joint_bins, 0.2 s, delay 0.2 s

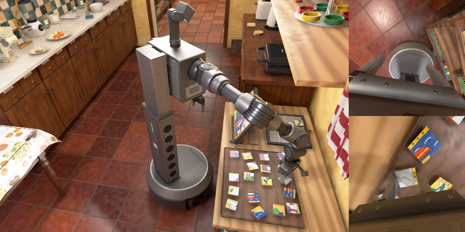R joints 78 98 -118 78 -51 9 -20, 191 -756 747, 0 0 -100, -100 -5 0, 49. L joints -9 5 -31 116 -1 -105 33, 294 117 643, 0 0 -100, 0 -100 0, 110. Torso joints 695. Base. Camera -652 -1136 1826, 39 68 -63, 83 -55 -7

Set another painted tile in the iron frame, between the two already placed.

128 124 147 136 110 120 112 103 128 128 128 127 128 128 128 255 128 128 128 128
